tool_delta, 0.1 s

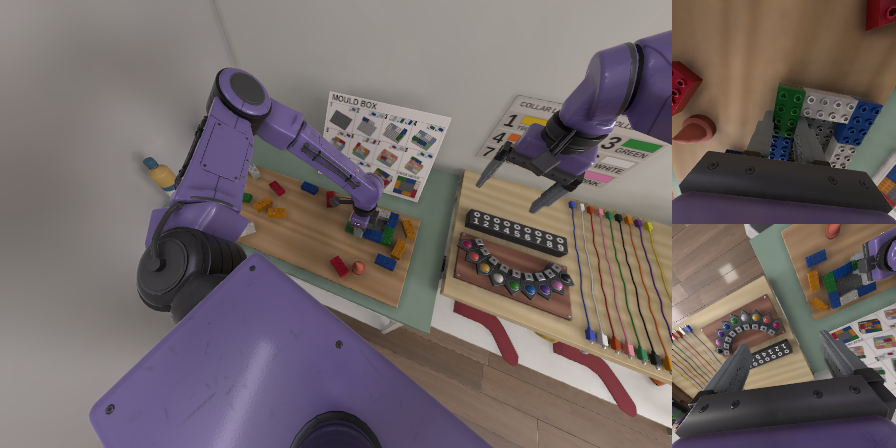R 344 349 283, 0 100 0, -79 0 62, 94. L 82 663 375, 0 100 0, 39 0 92, 31. Base. Head 38 59. Camera 704, 0 86 51, 100 0 0

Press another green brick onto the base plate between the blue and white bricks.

R500500500 L500500502500500500490 B500500500
